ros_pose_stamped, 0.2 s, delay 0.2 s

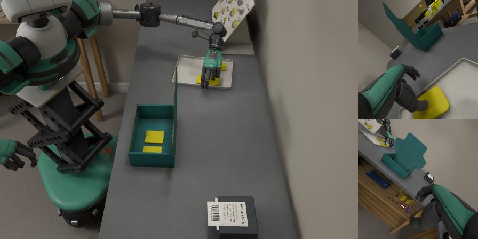R 361 -424 167, 20 15 -97, 80 54 25, 48, tips 15 15 124, 24 78 125, 6 78 125, -10 40 66, -22 39 59. L 613 314 36, 6 -20 -98, -23 95 -21, 66, tips 15 -7 124, 24 -88 126, 6 -88 125, -10 -40 66, -21 -39 60. Base. Camera 1050 -688 973, -34 59 -73, 87 49 -1
right_pose: {position: {x: 0.3610, y: -0.4241, z: 0.1667}, orientation: {x: 0.464, y: 0.877, z: 0.115, w: 0.052}}
right_gripper: {position: 0.0480}
right_thumb: {thumb_x: 0.0153, thumb_y: 0.0148, thumb_z: 0.1243}
right_index: {index_x: 0.0239, index_y: 0.0778, index_z: 0.1251}
right_middle: {middle_x: 0.0061, middle_y: 0.0780, middle_z: 0.1255}
right_ring: {ring_x: -0.0098, ring_y: 0.0402, ring_z: 0.0663}
right_little: {little_x: -0.0216, little_y: 0.0395, little_z: 0.0593}
left_pose: {position: {x: 0.6132, y: 0.3136, z: 0.0359}, orientation: {x: -0.117, y: 0.988, z: -0.104, w: 0.016}}
left_gripper: {position: 0.0661}
left_thumb: {thumb_x: 0.0150, thumb_y: -0.0068, thumb_z: 0.1242}
left_index: {index_x: 0.0238, index_y: -0.0880, index_z: 0.1256}
left_middle: {middle_x: 0.0060, middle_y: -0.0878, middle_z: 0.1253}
left_ring: {ring_x: -0.0097, ring_y: -0.0398, ring_z: 0.0658}
left_little: {little_x: -0.0212, little_y: -0.0393, little_z: 0.0597}
base: {forward: 0.0000, left: 0.0000, turn_left: 0.000}

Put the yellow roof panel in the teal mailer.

right_pose: {position: {x: 0.3615, y: -0.4237, z: 0.1669}, orientation: {x: 0.464, y: 0.877, z: 0.114, w: 0.052}}
right_gripper: {position: 0.0485}
right_thumb: {thumb_x: 0.0153, thumb_y: 0.0149, thumb_z: 0.1243}
right_middle: {middle_x: 0.0063, middle_y: 0.0775, middle_z: 0.1253}
right_ring: {ring_x: -0.0099, ring_y: 0.0402, ring_z: 0.0662}
right_little: {little_x: -0.0211, little_y: 0.0392, little_z: 0.0593}
left_pose: {position: {x: 0.6087, y: 0.3335, z: 0.0321}, orientation: {x: -0.117, y: 0.987, z: -0.106, w: 0.015}}
left_gripper: {position: 0.0682}
left_thumb: {thumb_x: 0.0148, thumb_y: -0.0043, thumb_z: 0.1242}
left_index: {index_x: 0.0238, index_y: -0.0882, index_z: 0.1256}
left_middle: {middle_x: 0.0059, middle_y: -0.0880, middle_z: 0.1254}
left_ring: {ring_x: -0.0099, ring_y: -0.0401, ring_z: 0.0665}
left_little: {little_x: -0.0208, little_y: -0.0395, little_z: 0.0592}
base: {forward: 0.0002, left: 0.0001, turn_left: 0.000}
